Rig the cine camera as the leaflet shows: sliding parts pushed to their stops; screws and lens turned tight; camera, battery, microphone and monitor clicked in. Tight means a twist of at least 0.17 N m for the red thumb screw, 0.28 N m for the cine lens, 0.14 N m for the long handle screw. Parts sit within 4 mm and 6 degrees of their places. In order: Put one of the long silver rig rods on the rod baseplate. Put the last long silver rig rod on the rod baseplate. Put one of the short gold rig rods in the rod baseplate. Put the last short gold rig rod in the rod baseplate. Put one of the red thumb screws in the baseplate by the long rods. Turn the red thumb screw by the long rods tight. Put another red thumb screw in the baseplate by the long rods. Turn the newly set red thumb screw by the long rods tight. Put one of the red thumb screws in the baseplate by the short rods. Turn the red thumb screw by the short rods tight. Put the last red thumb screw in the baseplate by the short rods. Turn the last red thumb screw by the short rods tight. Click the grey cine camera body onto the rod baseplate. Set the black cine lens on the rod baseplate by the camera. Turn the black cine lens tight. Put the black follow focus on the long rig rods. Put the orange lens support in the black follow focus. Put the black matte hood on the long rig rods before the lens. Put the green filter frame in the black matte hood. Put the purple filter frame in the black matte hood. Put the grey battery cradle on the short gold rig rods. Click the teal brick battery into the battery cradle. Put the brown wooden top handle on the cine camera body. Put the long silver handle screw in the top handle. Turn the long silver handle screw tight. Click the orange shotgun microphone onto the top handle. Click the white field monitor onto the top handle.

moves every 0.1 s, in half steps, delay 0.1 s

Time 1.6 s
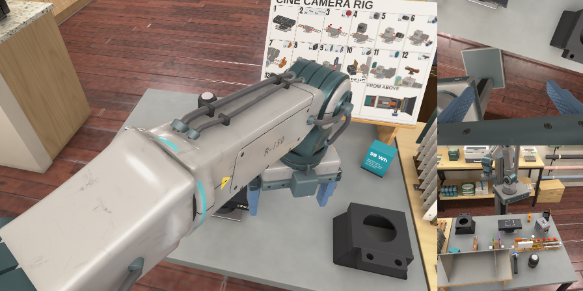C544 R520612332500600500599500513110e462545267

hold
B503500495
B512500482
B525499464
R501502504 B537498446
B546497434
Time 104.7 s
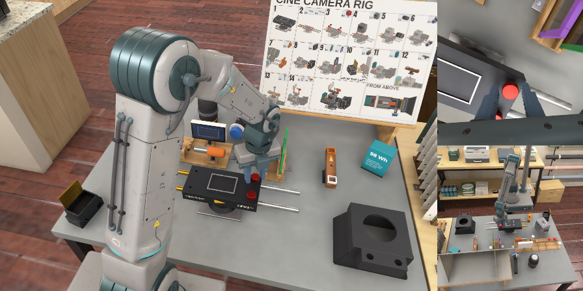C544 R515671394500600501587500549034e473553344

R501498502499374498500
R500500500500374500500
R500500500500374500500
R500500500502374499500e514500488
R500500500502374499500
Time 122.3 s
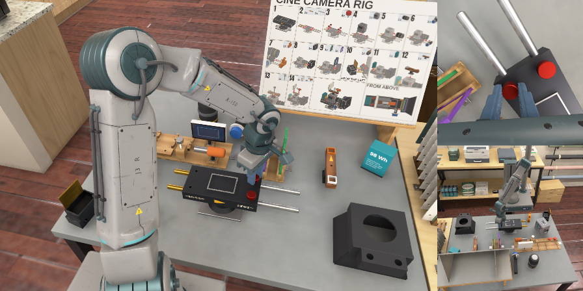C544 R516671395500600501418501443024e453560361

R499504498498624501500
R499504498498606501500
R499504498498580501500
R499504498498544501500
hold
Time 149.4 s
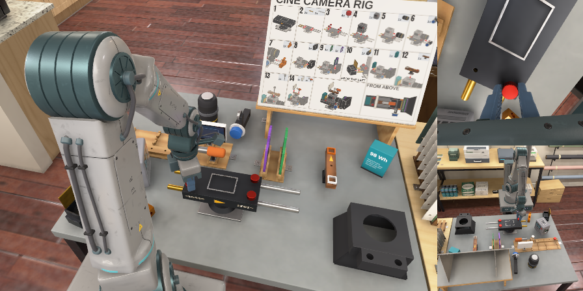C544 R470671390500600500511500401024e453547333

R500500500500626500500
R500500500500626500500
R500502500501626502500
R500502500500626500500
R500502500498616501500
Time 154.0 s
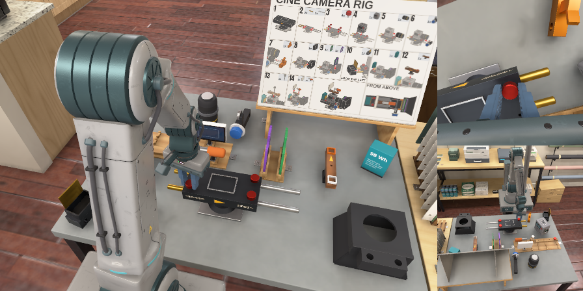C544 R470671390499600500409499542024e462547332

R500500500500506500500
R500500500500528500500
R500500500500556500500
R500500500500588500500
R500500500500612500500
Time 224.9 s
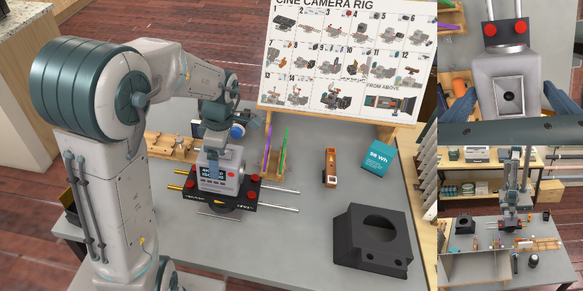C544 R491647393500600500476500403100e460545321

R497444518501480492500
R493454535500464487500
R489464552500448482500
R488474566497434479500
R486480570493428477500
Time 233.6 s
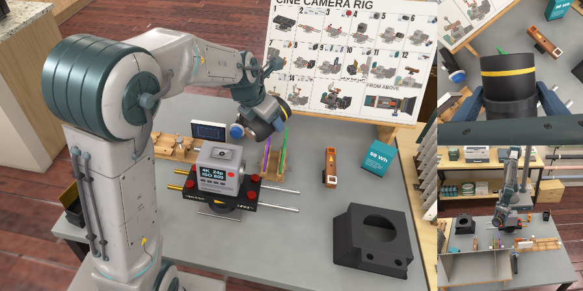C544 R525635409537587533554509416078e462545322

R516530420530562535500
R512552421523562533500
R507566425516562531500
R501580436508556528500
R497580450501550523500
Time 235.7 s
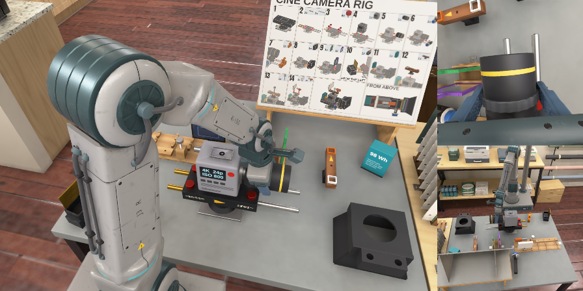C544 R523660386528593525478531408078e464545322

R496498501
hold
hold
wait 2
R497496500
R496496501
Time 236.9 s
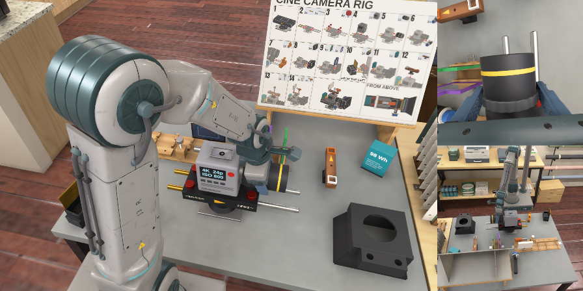C544 R522660386527594520477526406078e464545324

R499496498477500507500
R499496498475500505500
R499496498475500505500
R497496497474500507500
R497496497474500507500
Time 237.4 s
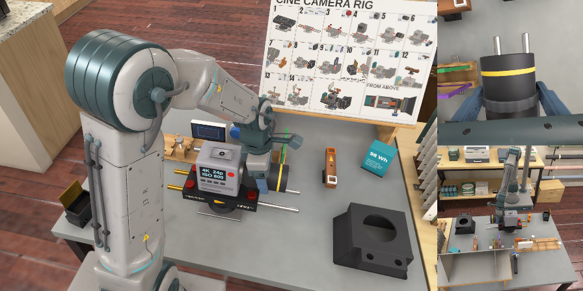C544 R522660385521598499476505403078e466548333

R497496497474500507500
R497496497475500505500
R497496497475500505500
R497496497473500505500
R497496497473500505500
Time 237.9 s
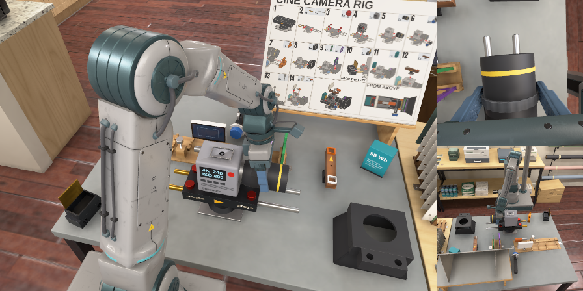C544 R522660385516596478476482405078e468551343

R497496497474500507500
R497496497475500505500
R499496496475500505500
R499496496475500505500
R497496497478500505500
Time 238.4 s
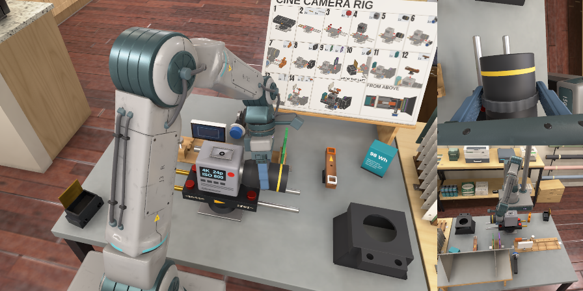C544 R521660384511589457478460411078e471557353

R499496498483500504500
R499496498
R499496498497500500500
hold
hold
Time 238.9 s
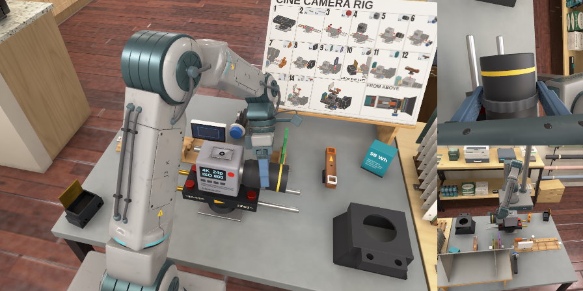C544 R521659384508585448479451416078e471559357

R499498498499500498510
R499498498499500498507
hold
hold
R501502502504500499500
R501502502514500498500
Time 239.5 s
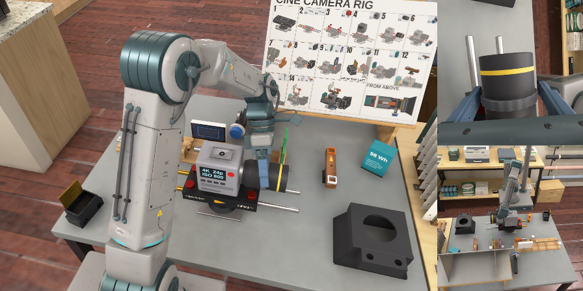C544 R521659384509585448479450416085e471559357

R503502503526500493500
R503502503535500491500
R501500504541500489500
R501500504542500490500
R501500504543500489500
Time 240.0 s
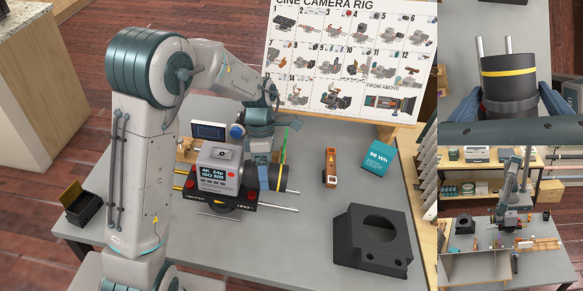C544 R522660385515595471477475406085e468551343

R501500504543500489500
R500500506543500489500
R500498506542500490500
R501498504538500492500
R501498504532500491500
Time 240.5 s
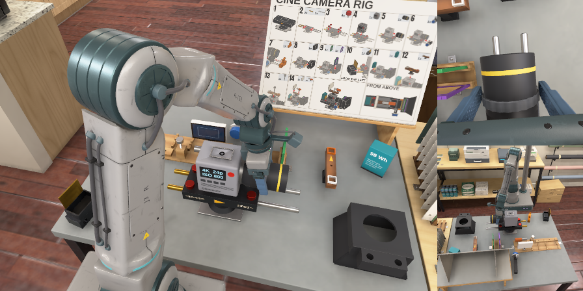C544 R522660386523597507476513404085e465546328

R501500502522500495500
hold
R500500500503500500497
R498500501500498500496
hold
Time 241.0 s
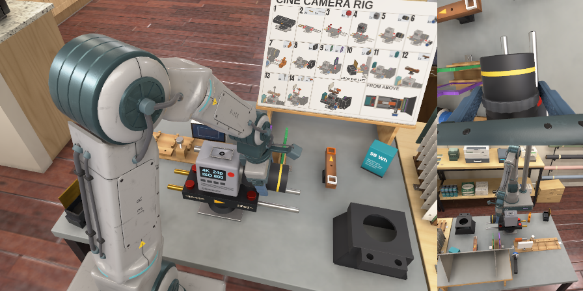C544 R522660386527594520477526406081e464545324

R500500500500500500497
hold
R501498502500500500497
hold
hold
R501498502500500500496
R501498502500500500509
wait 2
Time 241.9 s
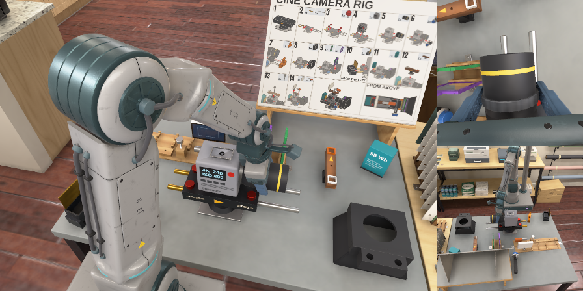C544 R522660386526595519477526406078e464545324

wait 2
R502500499494500500504
R502500499489500502500
R502500499483500504500
R500500497478500505500
R500500497477500507500
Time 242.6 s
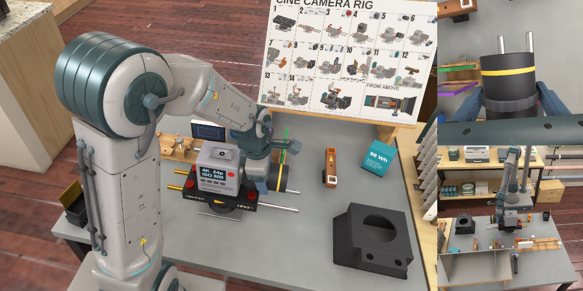C544 R522660386524597509476515404078e465546328

R500500497477500507500
R500500497478500505500
R500498497477500504500
R500498497477500504500
R500498497475500505500
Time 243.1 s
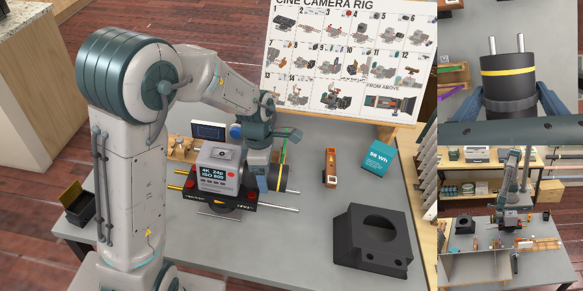C544 R522660385519598489476494403078e467549336

R500498497478500505500
R500498497478500505500
R500498497480500504500
R500498497481500503500
R502498499486500502500
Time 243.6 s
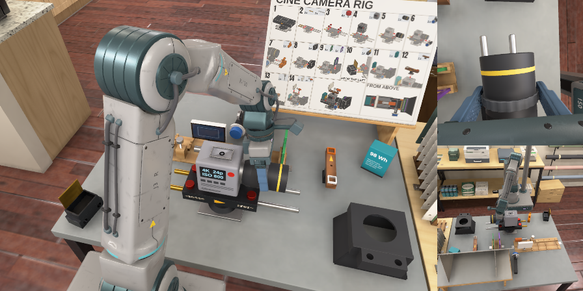C544 R521660385514595472477476406078e468552345

R502498499487500503500
R502498499487500503500
R502498499487500503500
R502498499489500502500
R502498499489500502500
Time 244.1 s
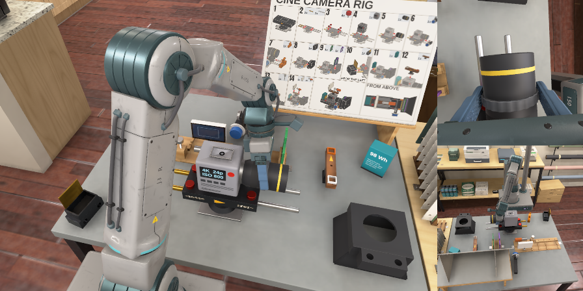C544 R521660384512592463477466409078e470554349

R502498499489500502500
R502498499489500502500
R502498499489500502500
R502498499490500501500
R502498499493500501500
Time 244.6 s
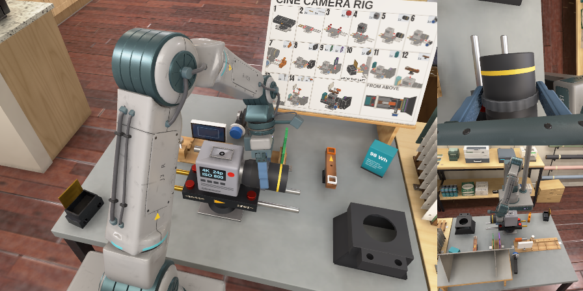C544 R521660384510589455478458412078e470556353

R502498499494500500500
R502498499496500501500
hold
hold
R502498499497500500510
R502498499497500500508
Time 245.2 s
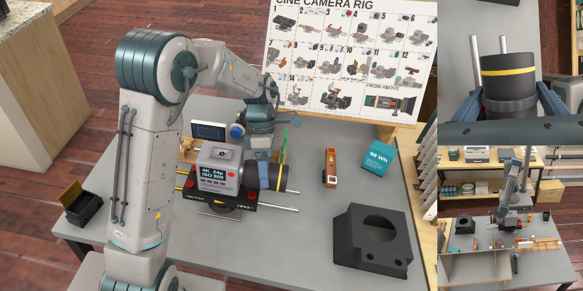C544 R521660384510588454478457413078e471557354

hold
hold
hold
hold
R498488507507500499511
R495474512513500497500
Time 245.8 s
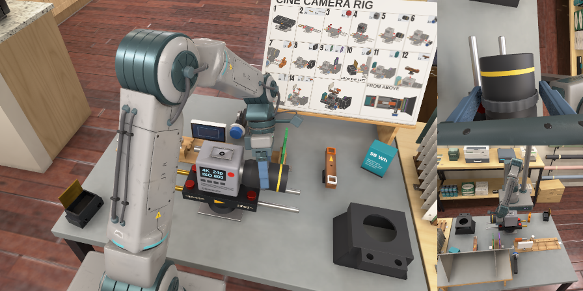C544 R521659384510588453478456413091e470557354

R490458516522500495500
R490448516530500492489
R490440516536496493500
R492438518534490494496
R490446538524476498500
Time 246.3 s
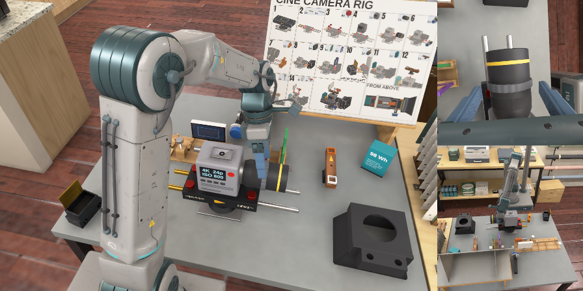C544 R519647388515596475478478405082e465549337

R492458565516464500488
R490484596510450502500
R487510614507440502492
R483534625505436503500
R483546628505434503492
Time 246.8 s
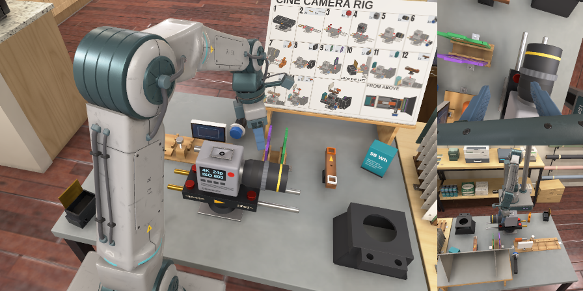C544 R516642409520598494517490402062e466551343

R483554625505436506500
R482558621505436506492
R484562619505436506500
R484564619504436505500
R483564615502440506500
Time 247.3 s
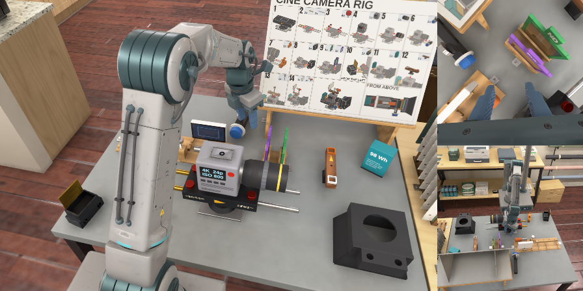C544 R512656439515599507567495426046e473563363

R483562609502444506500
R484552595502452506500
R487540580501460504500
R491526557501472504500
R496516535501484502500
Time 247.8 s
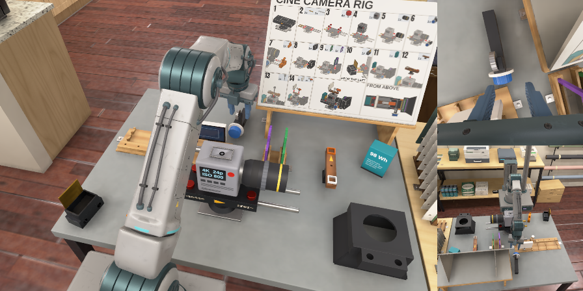C544 R507669463506599512592499460046e481579378

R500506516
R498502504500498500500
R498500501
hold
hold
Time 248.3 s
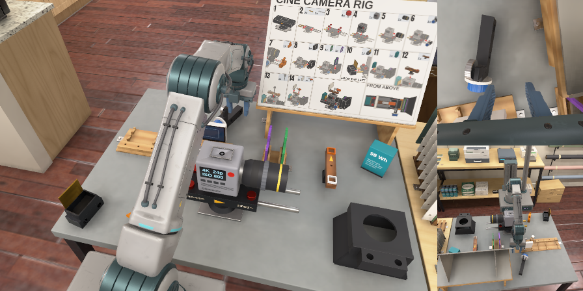C544 R507670467505599513594500465046e481581379

hold
R491490505500504500500
R482480510500510500500
R463474521500518500500
R449480530500526500500
R443496535500530500500
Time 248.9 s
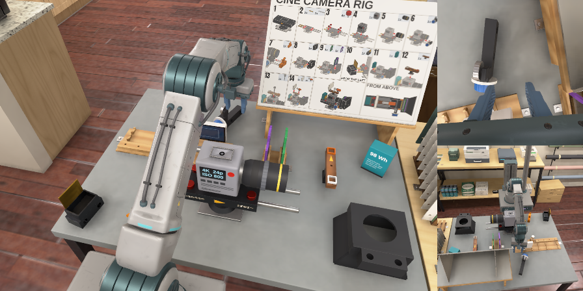C544 R502667469506599512590500457046e476582381

R446514533500528500500
R461522523500520500500
R479520513502512499500
R494512502502506499500
R500504500
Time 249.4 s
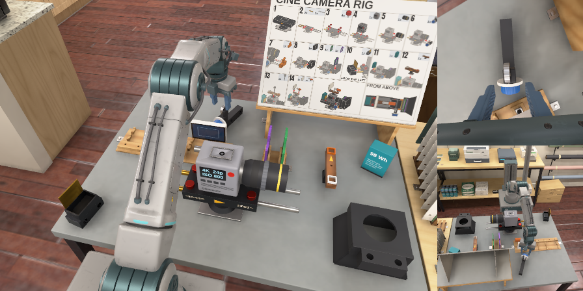C544 R492670475509599511581499441046e470586386

hold
hold
hold
R501512502
R503524503500500503500
R504542505
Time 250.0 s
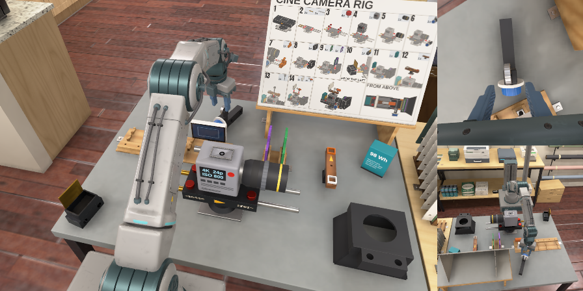C544 R492672476509599511580500441046e471587386

R505554506
R505560506
R502558506
R502546506
R501534504
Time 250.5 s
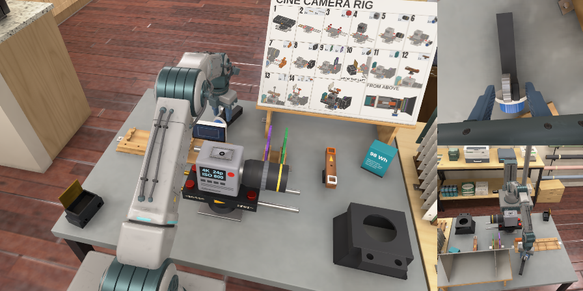C544 R493686477508599511580500441046e472594390

R501516502
hold
R500500500
R500500500
R500500500500500500460
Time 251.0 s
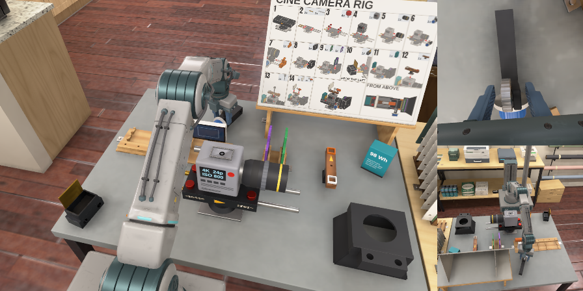C544 R494688478508599511580500441046e472596391

R500500500500500500460
R502500499500500500475
hold
R500500500
hold
R500500500
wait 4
R502482499502500499500
R502462499504498499500
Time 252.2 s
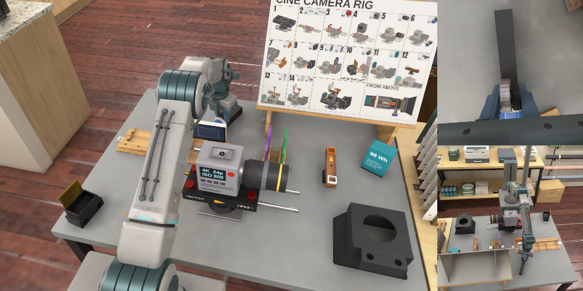C544 R494688477508599511580500441025e472595391

R502430499507496499500
R503408495510492499500
R506390489513488500500e512430450
R510380481516486500500
R516376470516486497500
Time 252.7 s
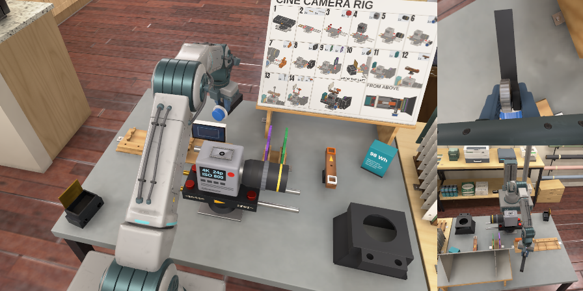C544 R495668476507598520584504446025e474580381

R520376462516486494500
R524382451516486494500
R532388439513486494500
R538398425512486492500
R540406418511486491500
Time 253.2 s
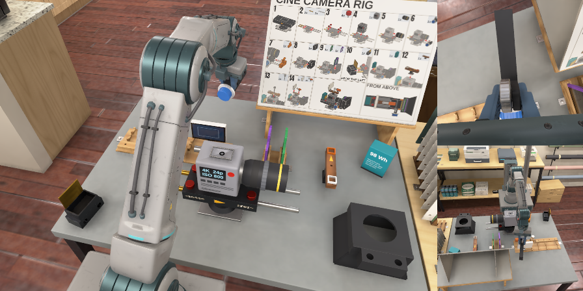C544 R501639464508594533590507458025e474561359

R544420407509488489500
R549430400508490488500
R551446393505492488500
R554456388504492486500
R556472384501494486500
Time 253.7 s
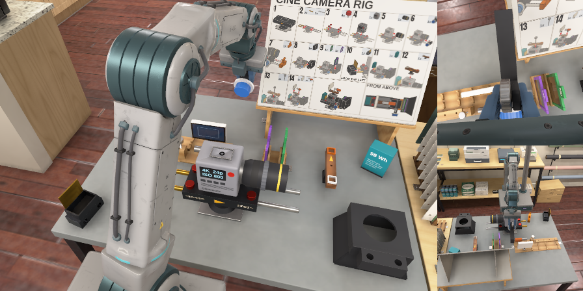C544 R513621440514590541594501467025e470548334

R557482382500496487500
R556496381498498489500
R557506380495500488500
R557520380492502491500
R557530382491502492500
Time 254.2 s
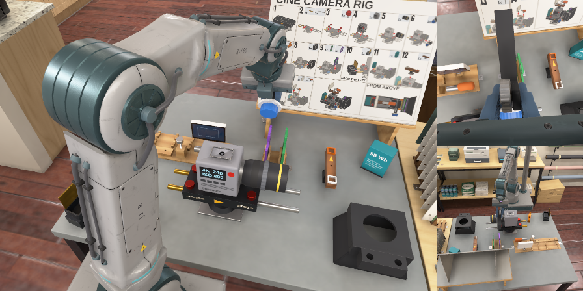C544 R528619410522589541595490470025e462544316

R553544386490502495500
R550554389490502498500
R546568394487504500500
R544578401485504505500
R538592412484502509500
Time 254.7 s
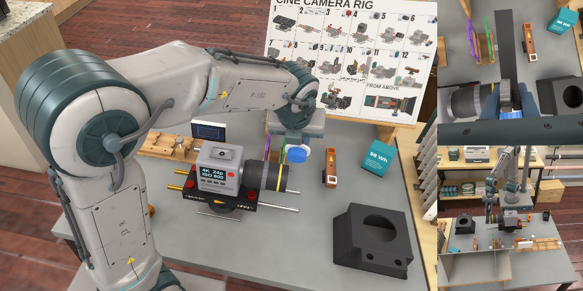C544 R541633382525591532594485469025e463544313

R532600420482500513500
R523608435482498516500
R517610449484496519500
R510606462487494519500
R506594474490494516500
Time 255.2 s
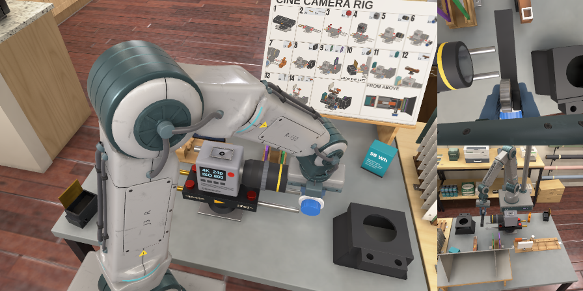C544 R547659365512598518596493472025e480548324

R501570486492494512500
R499546493494496508500
R499522498498498504500
R499510498
hold
